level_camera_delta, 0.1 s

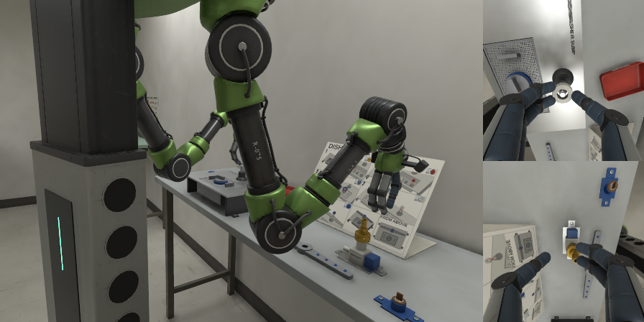R 370 245 734, 0 100 -1, -77 0 -64, 38, tips 0 -28 145, 12 27 147, -12 27 147. L 14 252 1282, 0 100 0, 93 0 37, 23, tips 0 21 145, 12 -20 147, -12 -19 146. Base. Camera 413, 1 19 98, 100 -4 0

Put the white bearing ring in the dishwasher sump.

R500500500500500500499t500499500i500500500m500500500 L500514500500500500485t500494499i500506498m500504499 B500500500
